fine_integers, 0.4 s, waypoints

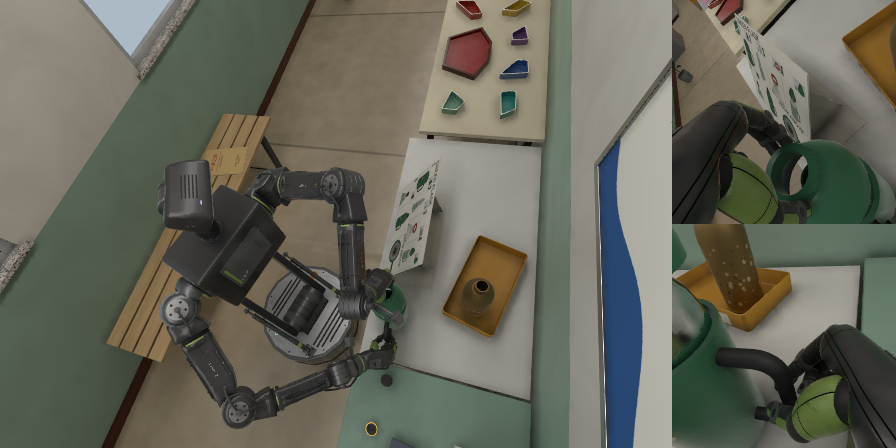R 524 39 93, -21 69 -70, 96 29 -1, 2, tips 15 35 124, 16 60 126, 6 44 74, -9 40 66, -21 39 60. L 486 129 309, 0 -1 -100, 10 -99 1, 51, tips 16 -13 125, 23 -79 125, 6 -78 125, -10 -43 56, -22 -42 51. Base. Camera 701 -77 1327, -40 28 -87, 83 52 -21
52440,3929,9283,-14518,-19461,-6055,206,1468,3460,12394,1559,5954,12554,643,4377,7385,-946,4013,6594,-2137,3913,5962,48581,12915,30948,31299,1590,8,5060,1573,-1268,12457,2311,-7878,12539,622,-7779,12513,-1030,-4267,5618,-2205,-4189,5109,0,0,0

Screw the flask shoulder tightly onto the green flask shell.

52459,3889,9267,-14526,-19461,-6047,233,1453,3441,12396,1538,5975,12557,640,4378,7340,-947,4027,6537,-2121,3917,5995,48649,12884,27956,31298,1589,6,3566,1646,-3117,12152,2292,-6983,12435,698,-6804,12340,-1063,-4210,5566,-2164,-4195,5113,-5,11,1
